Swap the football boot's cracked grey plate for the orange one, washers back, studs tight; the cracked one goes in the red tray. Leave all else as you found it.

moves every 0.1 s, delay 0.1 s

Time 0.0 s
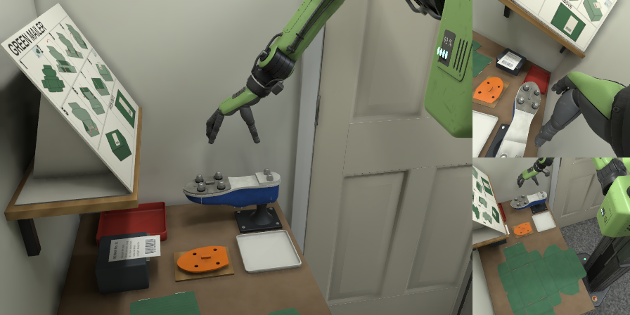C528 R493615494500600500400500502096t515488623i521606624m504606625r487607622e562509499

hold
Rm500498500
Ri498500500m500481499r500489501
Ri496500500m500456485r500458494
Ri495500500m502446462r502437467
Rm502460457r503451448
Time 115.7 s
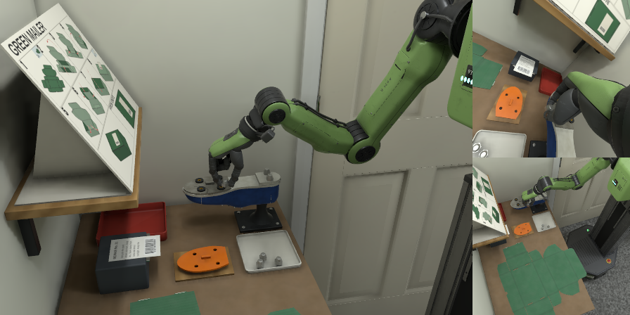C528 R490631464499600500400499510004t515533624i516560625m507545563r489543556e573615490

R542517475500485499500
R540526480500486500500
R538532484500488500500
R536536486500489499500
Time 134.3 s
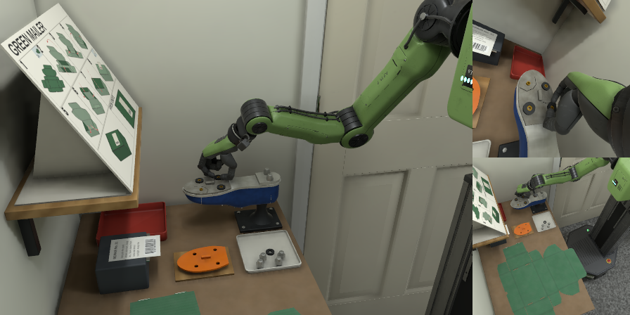C528 R482643491503600506407500536007t518530607i518561608m506543571r490540563e572611504

R500493500t500506497i501492496m500500497
R500489500500502500500m500500497r500500497
R500484500500502500500
R504480493500500500500m500500497r500501497
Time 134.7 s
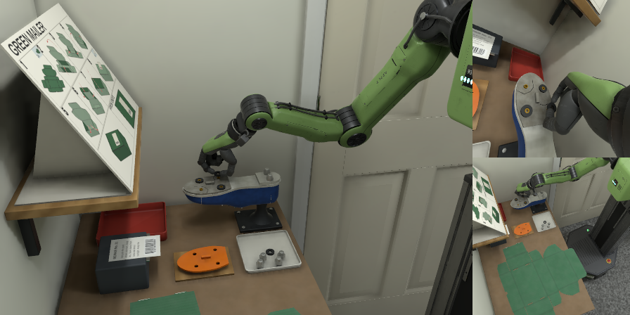C528 R482639491503600506408500539007t518530607i518561608m506544567r490540560e571611505

R512480480500494500500
R519485469500488500500
R523495464500485500500m500501498r500501499
R524502462499483500500
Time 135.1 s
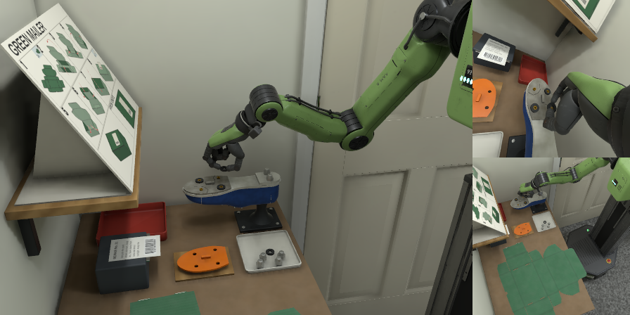C528 R488632482501600506404500528007t518530607i518561608m506544565r490541557e572612502

R523504461499482500500
R524509463499482499500m500501499r500501499
R526519467499483499500
R525531474499486500500
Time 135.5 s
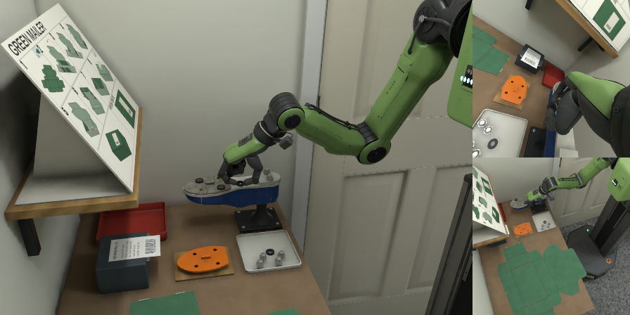C528 R498635466500600506400500502008t518530607i518561608m506545563r490543556e581618494

R523541484499490500500
R521546491499492500500
R519549493499493500500
R514546495499495500500
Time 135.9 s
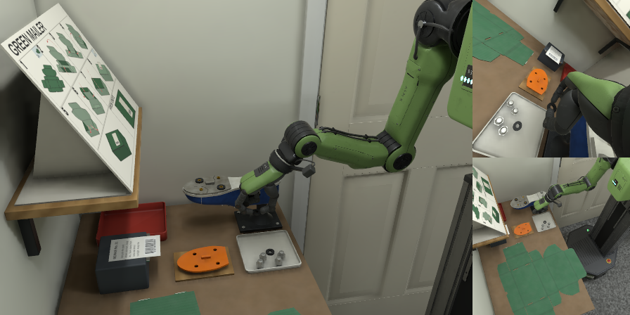C528 R508653460500600505401500486008t518530607i518561608m506545563r490543556e596622491

R509541497499497500500
R504532498500498500500
R501522499500498500500
R500512500
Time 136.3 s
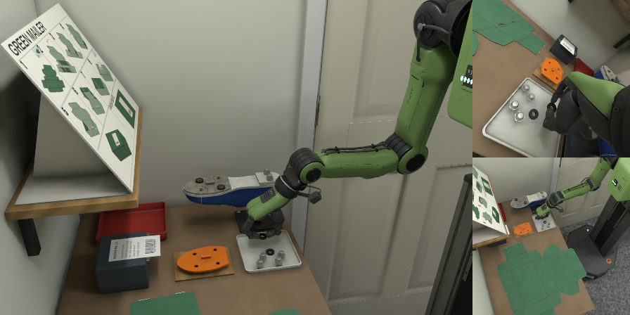C528 R511669459500600504402500482008t518530607i518561608m506545563r490543556e603622489

hold
hold
hold
hold
R500505500
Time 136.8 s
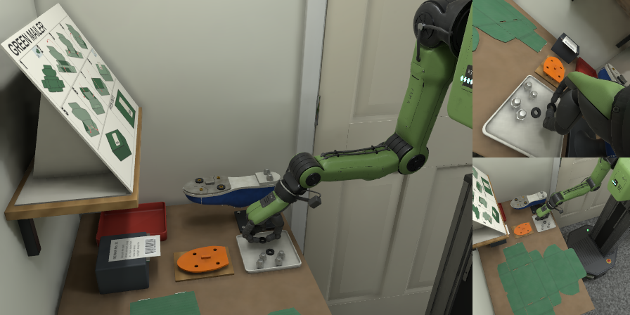C528 R511671459499600504402500481008t518530607i518561608m506545563r490543556e604622489

R500510499
R500512499499500500500t499506496
R500511500
R500508500
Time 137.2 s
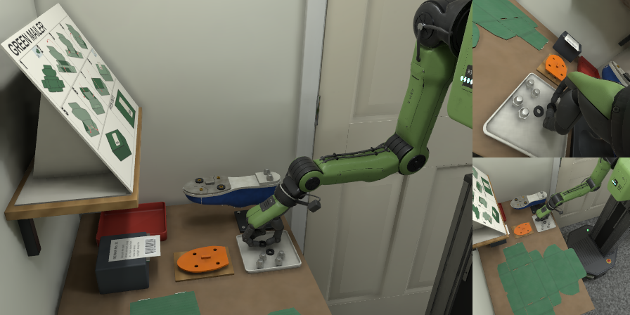C528 R511674459499600503402500481008t518530607i518561608m506545563r490543556e604622489

R500505500
hold
hold
hold
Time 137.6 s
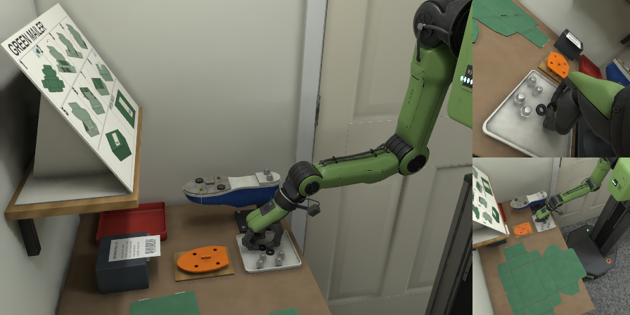C528 R511677459499600503402500481008t518531607i518561608m506545563r490543556e604622488

Rt499503498i501496498
Rt501500500i500499500
Rt500498500i500501500
Rt500497500i500503500
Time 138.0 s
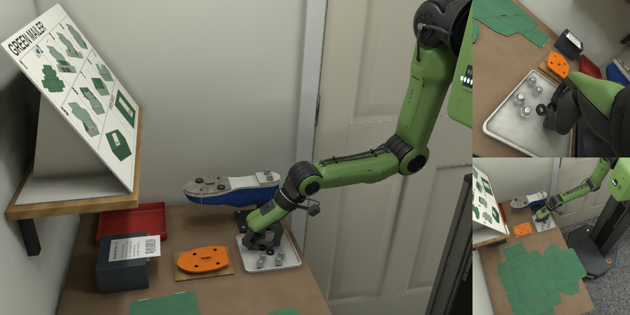C528 R511677459499600503402500481008t518530607i518562609m506545563r490543556e604622488

Rt499495500i499506500m500500501
Rt499494500i499508499m500499505r500498505
Rm500499506r500497506
Rt500498500m500500506r500497507
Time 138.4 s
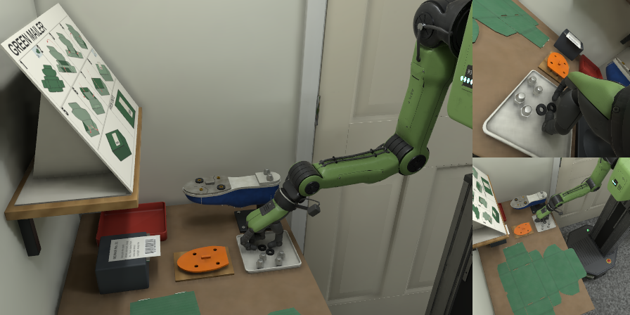C528 R511677459499600503402500481017t517524607i517569608m506545566r490542558e604622488

Rm500500506r500499505
Rm500499505r500500504
R500498500
R500494500
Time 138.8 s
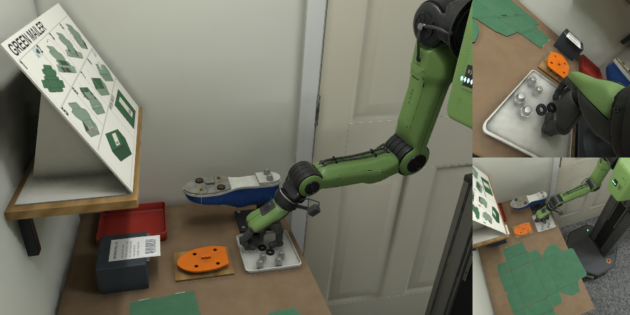C528 R511677459499600503402500481019t517523607i517571607m506544573r490540565e604622488

R500489500500501500500m500500501
R500484500
R500480500500501500500
R500479500
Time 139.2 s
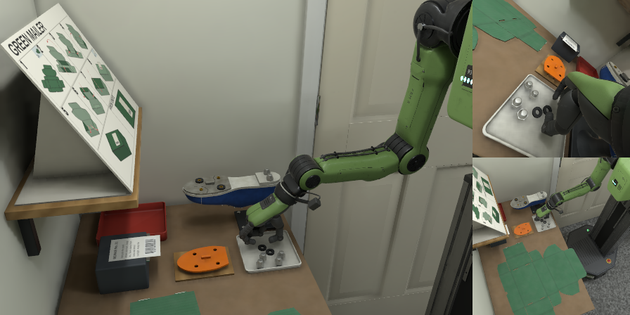C528 R511671459499600503402500482019t517523607i517571607m506544574r490540566e604622489

R498474500501501500500
R495463501
R490454502503501500500
R484452504504501500500
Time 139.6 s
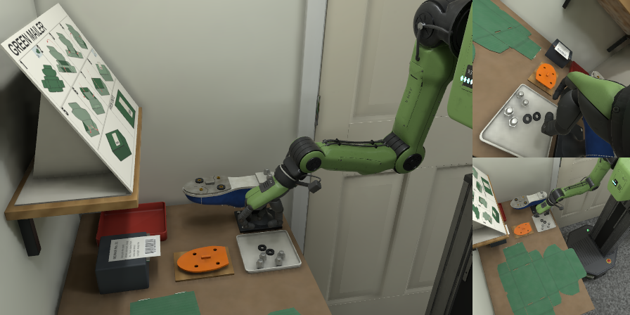C528 R510658459499600504401500484019t517523607i517571607m506544574r490540566e602622490

R480453507505501501500
R477455510505502501500
R474462516505505500500
R469474525504509500500
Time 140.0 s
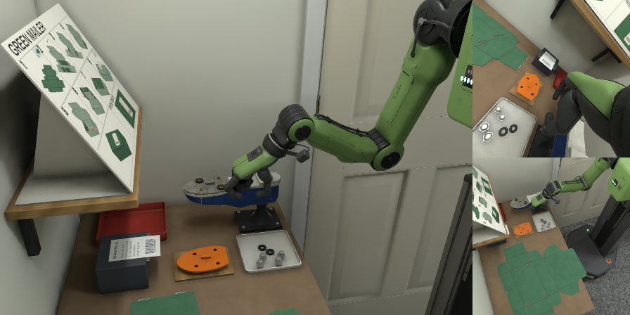C528 R501638463498599511401500486019t517523607i517571607m506544574r490540566e588620491

R468487530504511500500
R470496531503511500500
R476505526501509500500
R484514518501506501500
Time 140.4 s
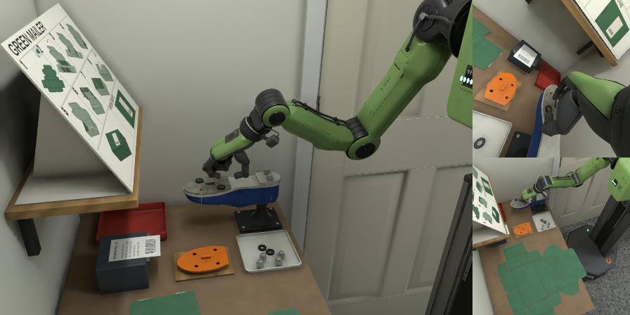C528 R488633475501599516400500502019t517523607i517571607m506544574r490540566e574615495

R491520510500502501500
R497520504500499500500
R500516501500498500500
R500511500
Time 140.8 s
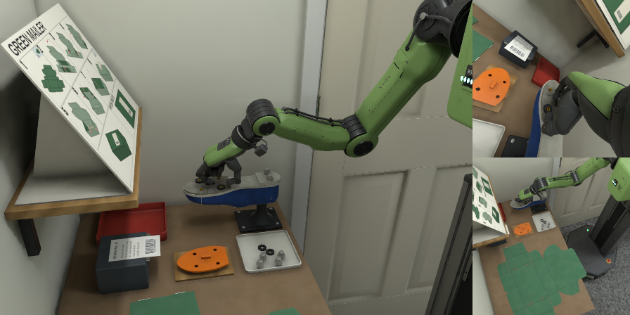C528 R484641479501599516400501504019t517523607i517571607m506544574r490540566e573614497

R500506500
hold
hold
Rt500504499i500496500
Rt500505499
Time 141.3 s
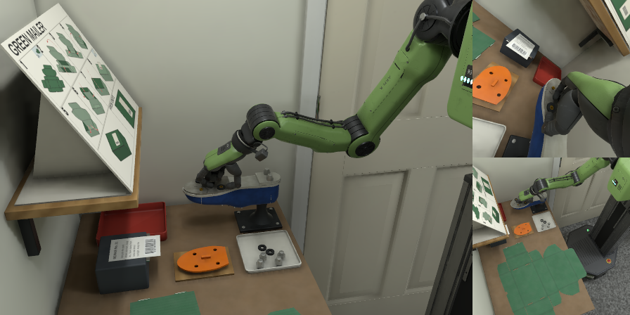C528 R484643479501599516400500503019t517523607i517570607m506544574r490540566e574615497

Ri500495501
Ri500495500
Rt500501500i500495500
Rt500502501i500495500
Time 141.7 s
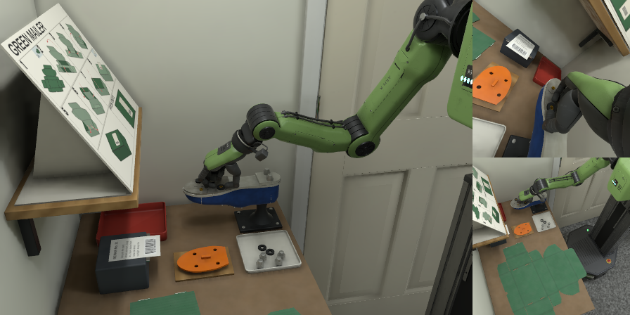C528 R484643479501599516400500503011t517528606i518564608m506544574r490540566e574615497

Rt500503500i500495500
Rt500504500i500495500
Rt500500499i500499499
Rt501503498i501497498m500500498r500500499
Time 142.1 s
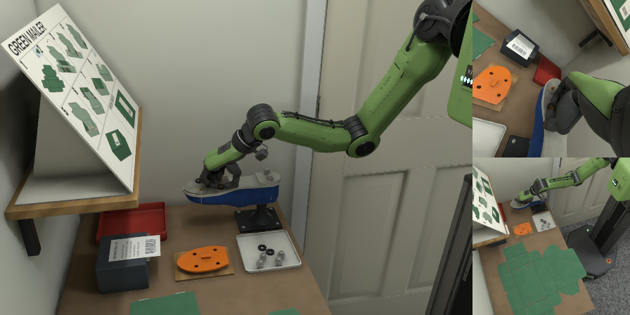C528 R484643479501599516400500503008t517529607i518561608m506544574r490540566e574615497

Rt501506497i501495497m500500497r500500497
Rm500500497
Ri501494497m500500497r500500497
R500499500m500500497r500500497
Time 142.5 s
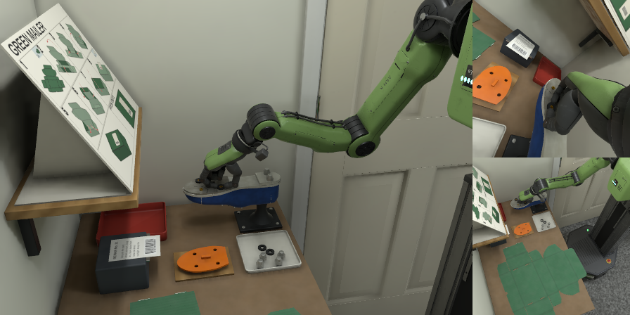C528 R485643479501599516400500503007t517530607i518561608m506544571r490540563e574615497

R500497500m500500497
R500494501m500500497r500500497
R500491500500501500500
R500486500m500500497r500501497
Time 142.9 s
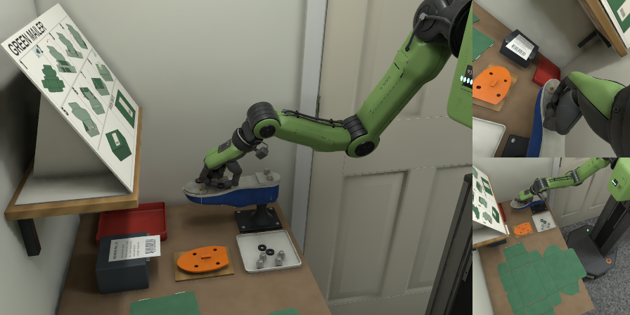C528 R485642479501599516400500504007t518530607i518561608m507544567r490540559e574615498

R501483498500501500500
R511481490500498500500m500500497
R522482480499494500500m500501498r500501499
R532491472499490500500
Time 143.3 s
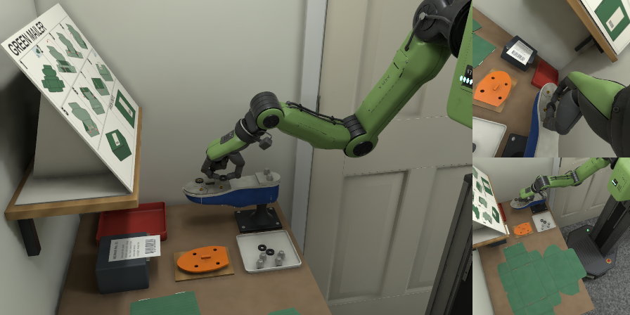C528 R488634476500599516400500502007t518530607i518561608m507544564r490541557e573614497

R536502469498488500500
R536517475497490499500r500502499
R533529483496493499500
R528539492496497499500
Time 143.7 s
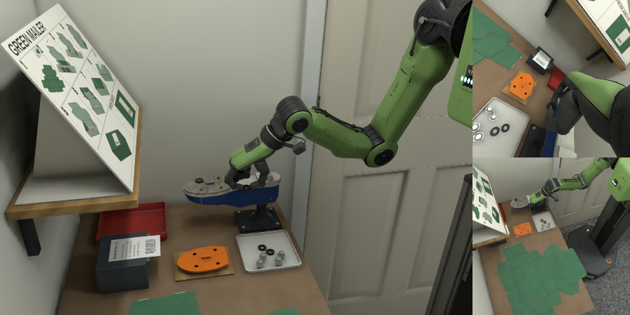C528 R502637465498599513401500487007t518530607i518561608m507545563r490543556e585619493

R523544499496499499500
R520547502497499500500
R517546502498498500500
R511542501499498500500
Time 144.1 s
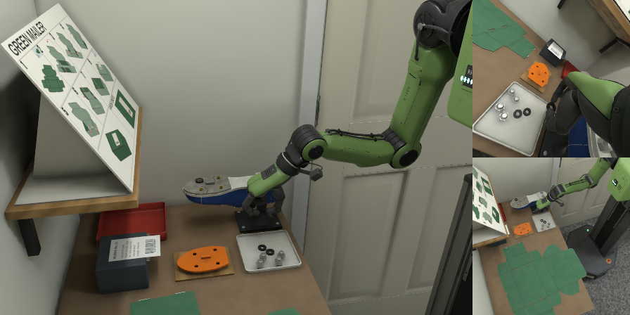C528 R512656465499600508401500485007t518530607i518561608m507545563r490544556e601621495

R505535500499498500500
R502525500
R501515500500499500500
R500507500
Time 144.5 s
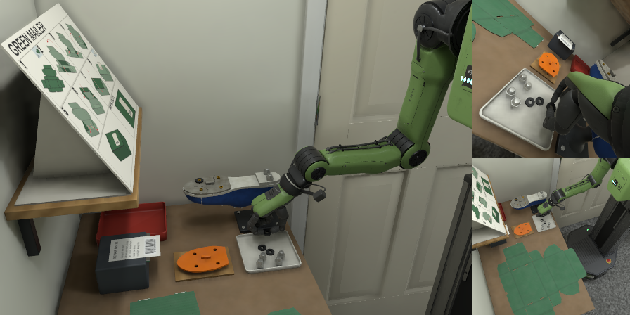C528 R514670465499600507402500482007t518530607i518561608m507545563r490544556e607621495

hold
hold
R500500500
R500501500
R500505500
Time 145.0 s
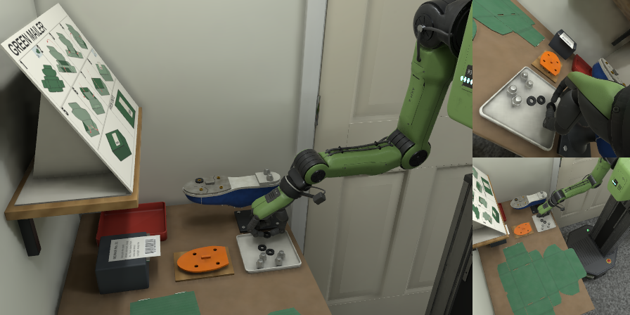C528 R514671465499600507402500482007t518530607i518561608m507545563r490544556e607621494

R500509500
R499511500
R499511500499500500500
R500509499
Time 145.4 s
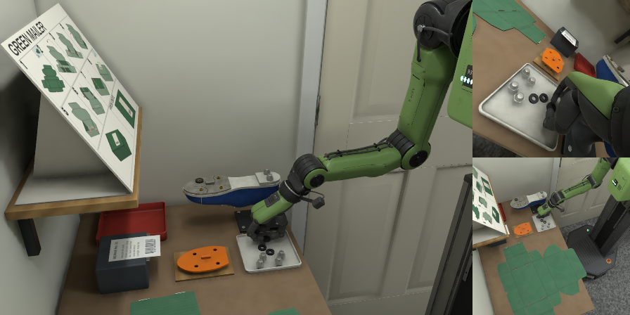C528 R514675465499600507402500482007t518530607i518561608m507545563r490544556e607622494

R500506500
R500502500
hold
hold
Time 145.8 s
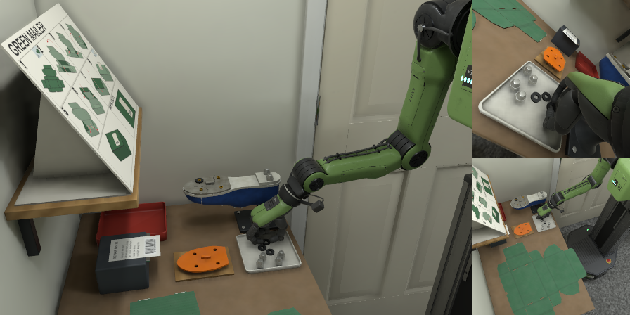C528 R514677465499600506402500482007t518531607i518561608m507545563r490544556e607622493

Rt500502499i501497499
Rt501500500i500499500
Rt500498500i500502500
Rt500497500i500503500
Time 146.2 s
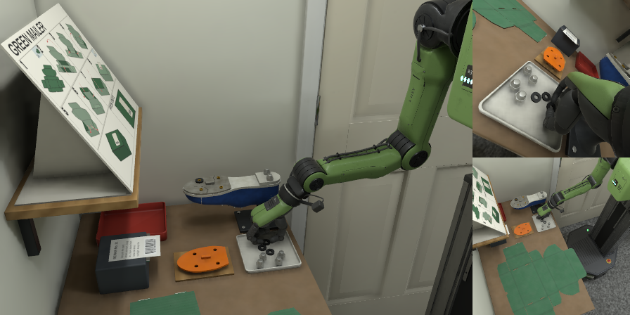C528 R514677465499600506402500482008t518530607i518561608m507545563r490544556e607622493

Rt499496500i499506500m500500501
Rt499494500i499507500m500499505r500498504
Rt499496500m500498507r500499505
Rm500499507r500499505
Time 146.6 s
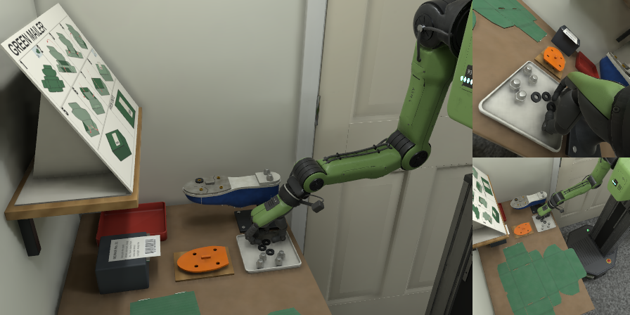C528 R514677465499600506402500482016t517524607i517568608m507544566r490542558e607622493

Rm500500506r500499505
Rr500499505
R500498500r500499504
R500494500r500499502
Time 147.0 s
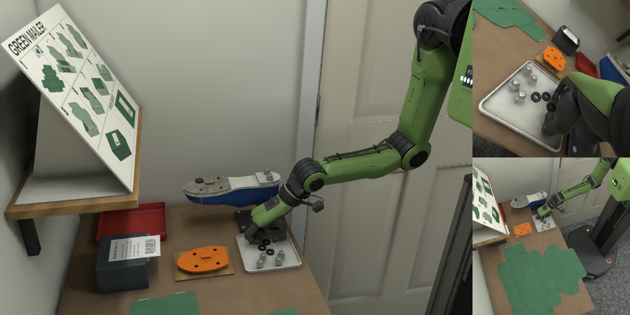C528 R514677465499600506402500482018t517523607i517570608m507543573r490541564e607622493

R500489500500501500500r500499501
R500483500
R500480500500501500500
R500481500500501500500
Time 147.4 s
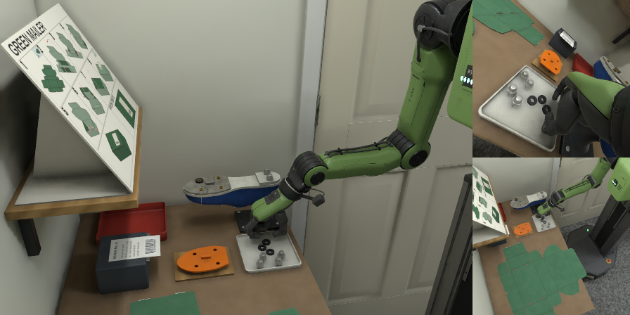C528 R514671465499600506401500483018t517523607i517570608m507543574r490540566e607621494

R498476500501501500500
R493465499502501500500
R486458497503500500500
R480458496504498500500
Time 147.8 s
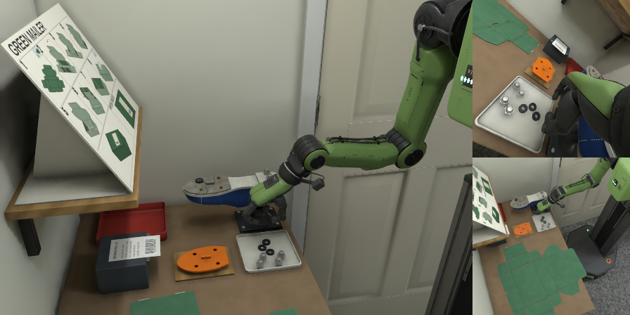C528 R512659465499600508401500484018t517523607i517570608m507543574r490540566e604621495

R475458495505497501500
R472459495505496501500
R469463500506497501500
R466469508506499501500
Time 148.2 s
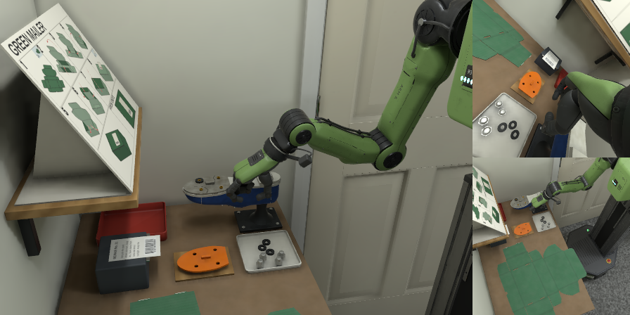C528 R501641463497599515402500480018t517523607i517570608m507543574r490540566e590621491

R464478518506503501500
R463488528505506501500
R464495532505508501500
R466497533504508501500
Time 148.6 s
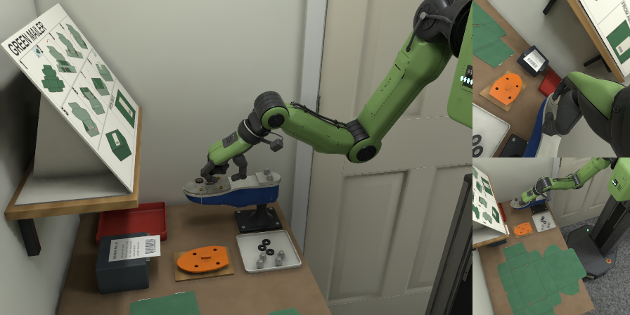C528 R486633472497597523401500485018t517523607i517570608m507543574r490540566e574616492

R468498531503508501500
R471502528502508500500
R478508522501506500500
R486516514500503501500
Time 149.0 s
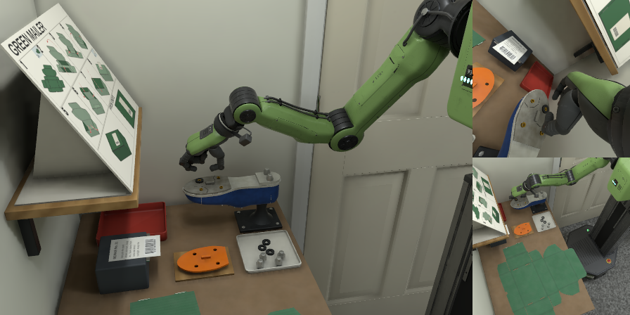C528 R472633484500596527400501497018t517523607i517570608m507543574r490540566e563609496

R494520508500500501500
R499519503
R500514501500498501500
R500510500
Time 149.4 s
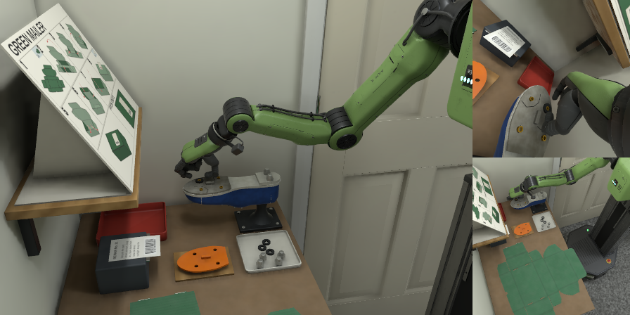C528 R470641487500596526400500497018t517523607i517570608m507543574r490540566e563609497

R501506500
hold
hold
R500501500
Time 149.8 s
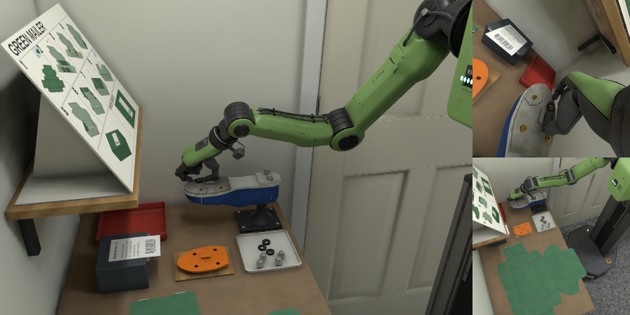C528 R470643487499596526400500496018t517523607i517570608m507543574r490540566e564610497

hold
Rt500505500i500495500
hold
Ri500495500
Rt501502499i501495500
Ri501495500
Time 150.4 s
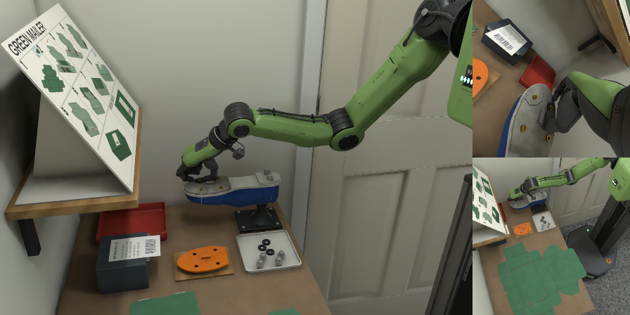C528 R470643487499596526400500496011t517528607i517565608m507543574r490540566e564610497

Rt500502499i500495500
Rt500501500i499500500
Rt500502499i500499499
Rt501504498i501496498m500500497r500500497
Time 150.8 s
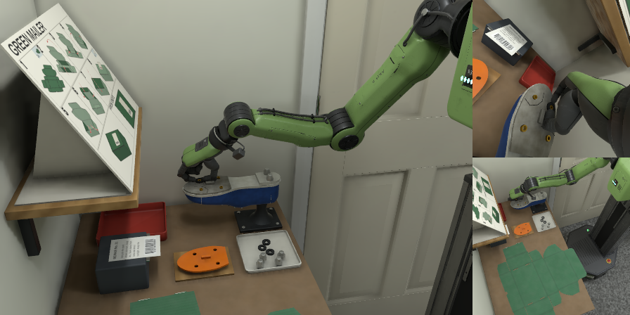C528 R470643487499596526400500496008t517529607i518561608m507543574r490540566e564610497

Rt500505498i501494498
R500499500i501494498m500500497r500500497
R500497500m500500497r500500497
R499495500m500500497
